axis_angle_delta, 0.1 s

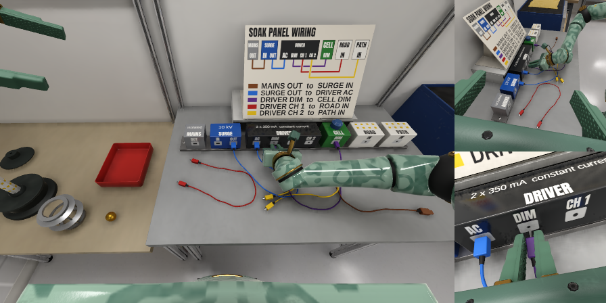R 538 -175 54, 85 -6 -52, -6 -100 2, 12. L 421 287 432, 23 -89 -39, -96 -16 -22, 110. Base. Head 0 52. Camera 123 0 564, 62 0 -79, 0 -100 0

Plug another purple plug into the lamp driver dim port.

right position: 0.4 0.0 -0.1; rotation: -0.01 -1.00 0.00 2.3; gripper: 0.0
left position: 0.0 0.0 0.0
